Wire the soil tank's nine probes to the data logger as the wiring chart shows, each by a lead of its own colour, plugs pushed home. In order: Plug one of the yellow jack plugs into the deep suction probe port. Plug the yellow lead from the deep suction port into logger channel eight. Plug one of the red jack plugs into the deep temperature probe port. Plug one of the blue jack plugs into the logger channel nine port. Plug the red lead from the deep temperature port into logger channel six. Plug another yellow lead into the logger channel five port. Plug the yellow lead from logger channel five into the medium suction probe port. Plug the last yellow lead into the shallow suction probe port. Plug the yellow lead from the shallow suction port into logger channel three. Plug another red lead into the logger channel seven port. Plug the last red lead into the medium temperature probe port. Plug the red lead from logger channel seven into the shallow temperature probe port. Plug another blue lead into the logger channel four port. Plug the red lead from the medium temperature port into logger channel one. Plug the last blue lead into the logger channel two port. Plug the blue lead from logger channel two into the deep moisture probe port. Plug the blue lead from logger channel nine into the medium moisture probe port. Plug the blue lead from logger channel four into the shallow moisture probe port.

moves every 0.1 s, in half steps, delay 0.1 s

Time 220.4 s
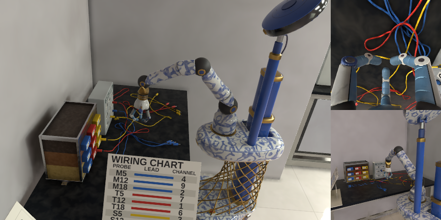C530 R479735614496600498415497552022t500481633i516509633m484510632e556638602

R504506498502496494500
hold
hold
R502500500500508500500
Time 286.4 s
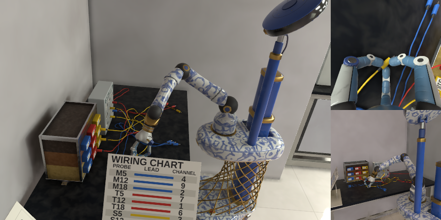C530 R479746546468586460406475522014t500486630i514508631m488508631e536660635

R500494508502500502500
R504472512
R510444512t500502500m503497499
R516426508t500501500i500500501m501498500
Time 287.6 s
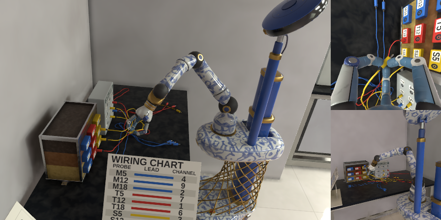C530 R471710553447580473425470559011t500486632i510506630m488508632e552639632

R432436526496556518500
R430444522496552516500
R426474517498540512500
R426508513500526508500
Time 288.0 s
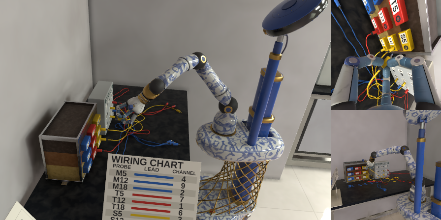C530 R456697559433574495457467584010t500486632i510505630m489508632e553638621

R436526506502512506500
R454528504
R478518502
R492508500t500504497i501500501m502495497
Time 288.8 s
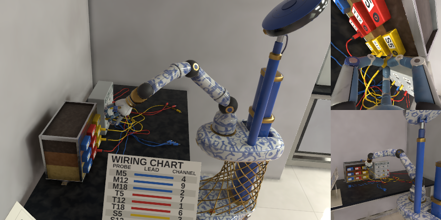C530 R442701561430571503468465588011t500486632i510506632m489508633e544647615

hold
hold
R490504506500502500500
R480508512
R482510514500502498500
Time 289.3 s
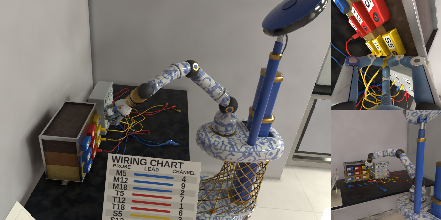C530 R441702562430571504469465588011t500486632i511506632m488508633e544647615

R488510512
R492510508
R492506506
R494500502
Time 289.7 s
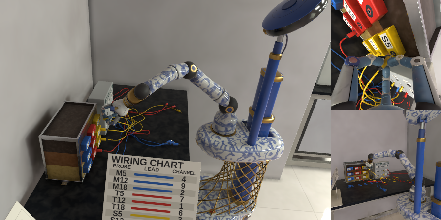C530 R438704564431572504469465589011t500486632i511506632m488508633e542649615

R494496498t500504497m502496497
Ri499499500m503495497
R498498498t500503498i501500500m502496498
hold
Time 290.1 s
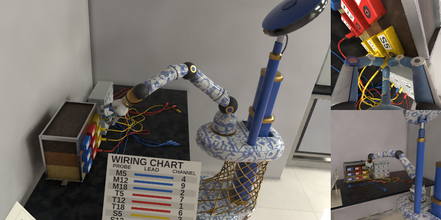C530 R437704564431572504469465589011t500486632i510506632m488508632e541650615

hold
Ri499499499m502497499
hold
R498498500500500502500t500504498i497499499m503497498
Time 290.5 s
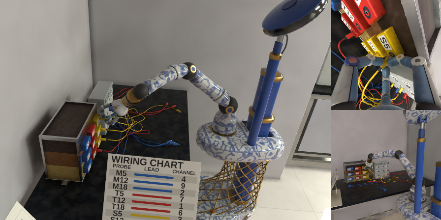C530 R437704564431572504469465589012t500486632i511506632m488507633e541650614

R498498498500500506500t500505497i496498498m505495496
R498498498500500508500t500506496i495498497m507494495
R496498500500500510500t500507495i495497496m509493493
R496496498498500510500t500508494
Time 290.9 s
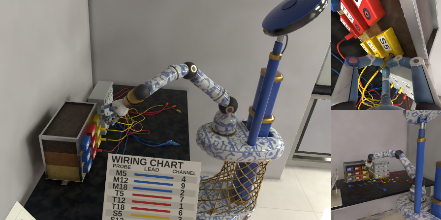C530 R437703564428570504471464588009t500486632i508504630m488507633e542649614

R496496498500500510500t500509493m511492491
R496498500500500510500t500510493m512491490
R494496500500500512500
R494496500500500510500i498498500
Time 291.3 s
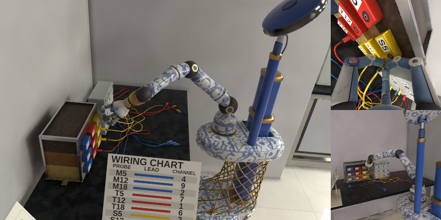C530 R436703563423564504473462589007t500486632i506503628m488507632e543647614

R494496500500500506500
hold
hold
R498500500
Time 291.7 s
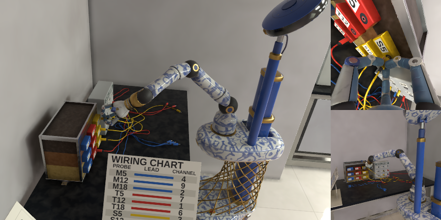C530 R436702563420560505475461589007t500486632i506503628m488507632e544647614

Rt500508494i499499500m510493492
R500500500t500503498m503497498
R500498500500500502500t500499500i501500500m499500500
R500500500500500508500t500498500i501501500m499501500
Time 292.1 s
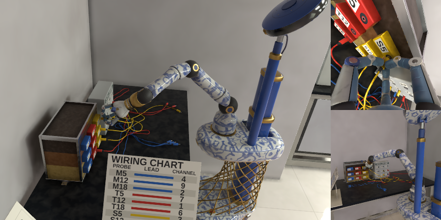C530 R436702563420560505476460589007t500486632i506503628m487508633e544646614

R502502500500498512500t500498500i502502500m498501500
R504504500500498514500t500497500i503502500m498501500
R504504500502500516500t500497500i503502501m497502500
R502506500502500518500t500498500i505503502m498501500
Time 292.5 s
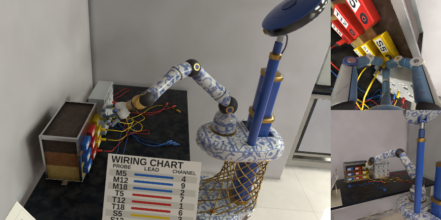C530 R436703563414551505479457588014t500482632i508505628m485509633e546645613

R502506500500498516500i506503503
R502506502500498516500i505503503
R502504500500500516500i504502502
R502506498500500516500
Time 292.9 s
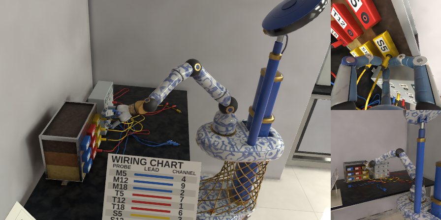C530 R436703564409542504484455588019t500482632i514508631m484510633e546644613

R502504498500500514500i502501501
R502502500
R502502500500500504500
R500500502
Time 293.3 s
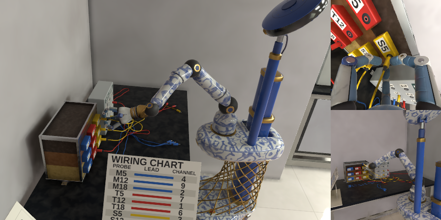C530 R436704563406534505487454588021t500481632i516509632m484510633e546645612

Rt500503501i498499501m502498500
Rt500505501i496498501m504497500
Rt500505500i496497500m504497500
Rt500505500i495497500m505497500
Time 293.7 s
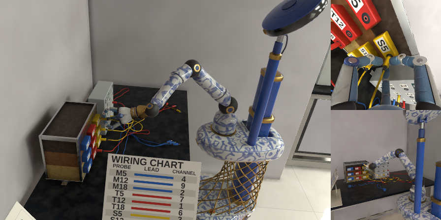C530 R436704564406534505488453588013t500486633i513508633m487507633e546645612

Rt500505500i495497500m505497500
Rt500502498i495497497m504498497
Rt500508493i487493489m513493489
Rt500514488i480488480m520489481
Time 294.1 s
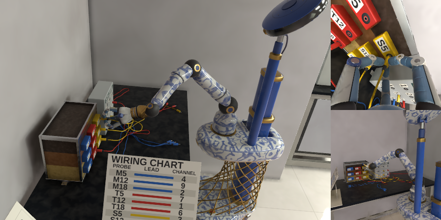C530 R436704564406533505488453588011t500487633i512507634m488506634e546645612

Rt500515487i478487478m521488479
R494504498t500514489m520489481
R486504498m520489482
R482506500i478488480m520489483
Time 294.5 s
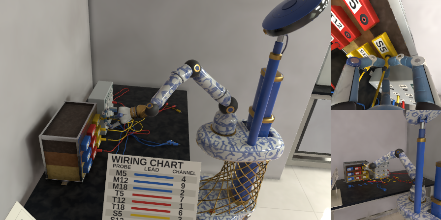C530 R435703563406533505488453588008t500489631i512506632m489506631e545645612

R476506502
R472506502
R468506502
R464506502
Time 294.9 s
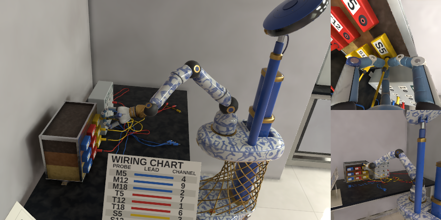C530 R434703563406533505488453588009t500489630i511507630m488506631e545646612

R462508502i480488485m522489483
hold
R476506502t500511493i486491491m518492488
R484506502t500504498i495497498m507497497
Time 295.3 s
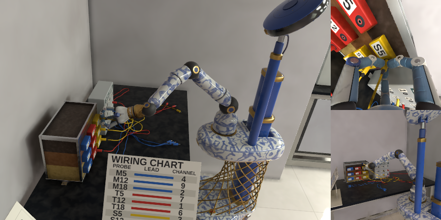C530 R432703563406533505488454588008t500489630i509506628m486505631e544647611

R494506502t500499500i500500501m501500500
R502508502t500499500i501501501m500501501
R506506502t500498500i502501500m500501500
R506504502t500498500m499501500
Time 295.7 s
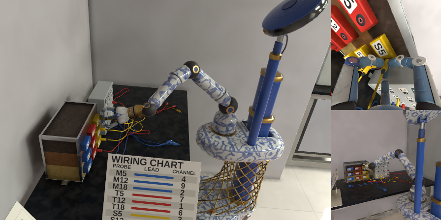C530 R433704564406533505488453588012t500487631i511507629m486506632e544647611

Rt500496500i502501500m497502500
Ri502501500
Rt500498500m498501500
Rt500498500i502501501m499501500
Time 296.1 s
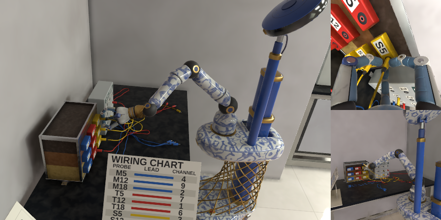C530 R433704564406534505488453588018t500483631i514508629m483507632e545646612

Rt500498501i502501502m499502500
R500498498t500498502i503501503m499502501
Rt500498502
Ri502501502m500501501
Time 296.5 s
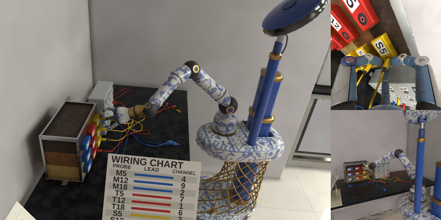C530 R433704563406534505488453588022t500481632i516509631m482509632e545646611

Rt500499500
Rm500501500
hold
R512496500
R530488500
R544472500
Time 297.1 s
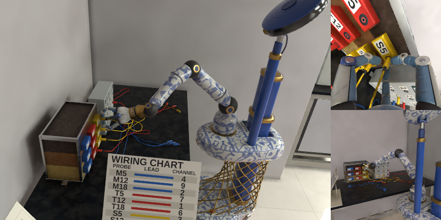C530 R436703563406534504488454588025t500480632i517510633m482510633e547644612

R548456500
R554452512502494494500
R560462532502480486500
R560484554502468478500
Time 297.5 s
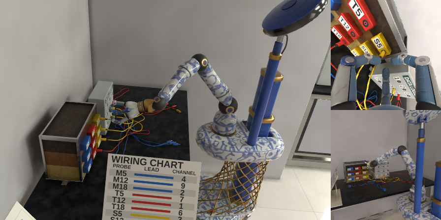C530 R448694566407537498480453586025t500479632i517510633m482510633e559633617

R559510572506458470500
R548526568508458470500
R536524554506468476500
R526518538504476482500
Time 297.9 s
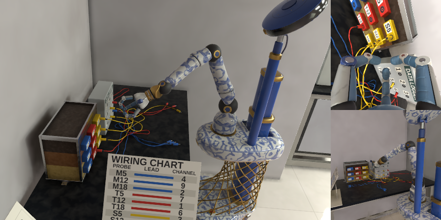C530 R458697577417552478452457576025t500479632i517510633m482510633e572626624

R522512532504478486500e532486470
R522512534504478486500e526490468
R530518544508472482500e518494490
R542528566514462476500
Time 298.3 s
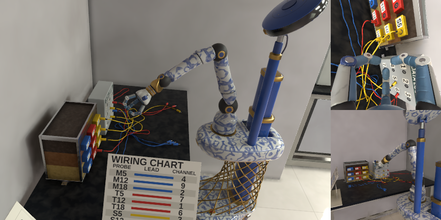C530 R463699583428560466436460565025t500479632i517510633m482510633e579623620

R551534580520454472500
R555536582522450472500
R555536580524450474500
R555536582526448476500
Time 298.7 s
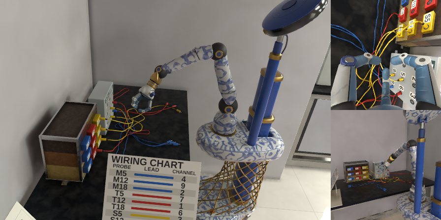C530 R476707600457578454410468530025t500479632i517510633m482510633e578623625

R555536584526448480500
R557538586522446484500
R561538588516442490500
R565540590512440494500
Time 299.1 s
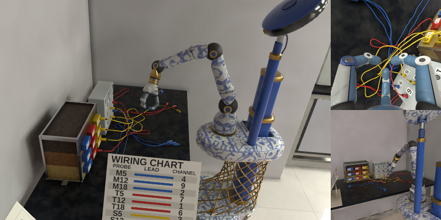C530 R488714615481587455403475493025t500479632i517510633m482510633e574625628

R565540592506438496500
R565542592500438496500
R563542592498440496500
R565542592496438496500
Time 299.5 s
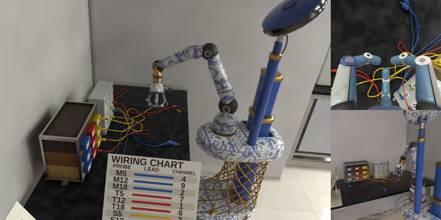C530 R503722634502588453416476451025t500479632i517510633m482510633e570628636

R565542592496438496500
R563542592496438496500
R561540588498440496500
R557536580498446496500
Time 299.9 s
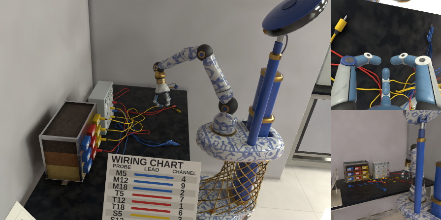C530 R517730653523587456445474421025t500479632i517510633m482510633e565633645

R546530566500454496500
R534522550500466496500
R522516532500478498500
hold
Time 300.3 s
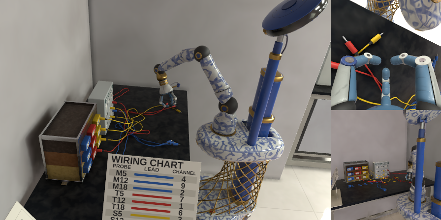C530 R527736665537585463470474409025t500479632i517510633m482510633e563637651

hold
hold
hold
hold
hold
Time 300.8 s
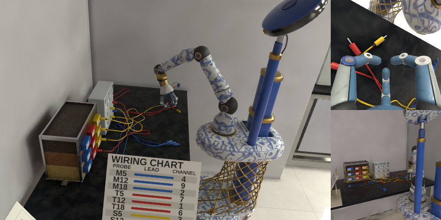C530 R528737666538585464472474408025t500479632i517510633m482510633e562638652

R498500502
hold
R500500500
hold
R502502500
R516508504500498500500
R532516506
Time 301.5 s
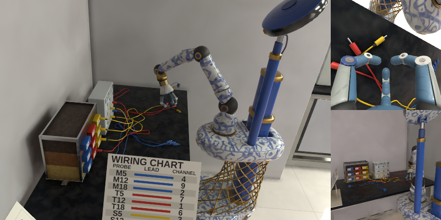C530 R528737666538586464472474408025t500479632i517510633m482510633e562638652

R544522508502498500500
R548526508
R540528506500498500500
R528528506
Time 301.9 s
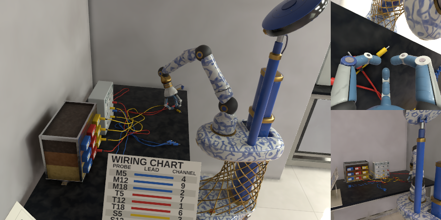C530 R537742668538586466473475407025t500479632i517510633m482510633e565636653

R516528504
R506524502t500503500i498499500m502499500
R500516500t500505500i496497500m504497500
R500512498
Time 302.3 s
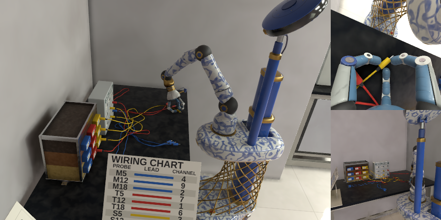C530 R540747669538586466474474407022t500482632i517510633m485511632e565637654

R500512498t500503501i499500500m502496501
R500514498t500498501m503496501
Rt500500499i497498499m500498499
Rt500501499i495496497m501497497
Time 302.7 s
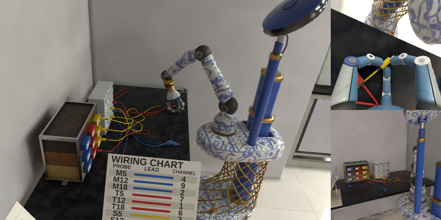C530 R540747669538586466474475407017t500485631i517510632m489509632e565637654

Rm500497498
hold
hold
R498492492498504498500
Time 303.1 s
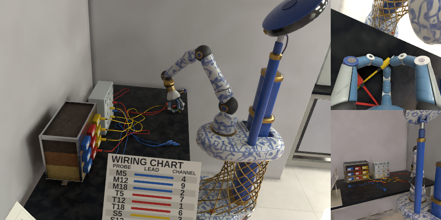C530 R540747669538586466474475407015t500485631i515508630m490509630e565637654

R496472484498510500500
R490468470500524500500i498500501
R484478456500536500500t500501500i500501502m501499500
R482488450498540500500
